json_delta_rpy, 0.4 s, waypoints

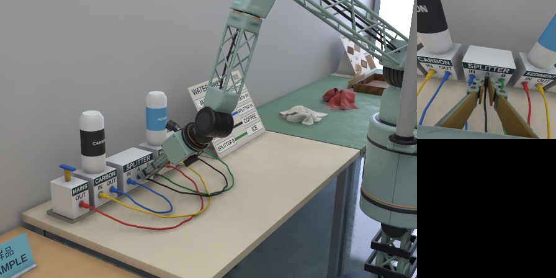R 676 623 71, 76 -1 -65, -1 -100 0, 12. Camera -368 1887 748, 51 -80 -32, -84 -54 2

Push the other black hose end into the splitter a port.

{"arm": {"position": {"x": 11.6, "y": -0.2, "z": -0.1}, "rotation": {"roll": 0.2, "pitch": -0.8, "yaw": 0.1}, "grip": 0.00}}
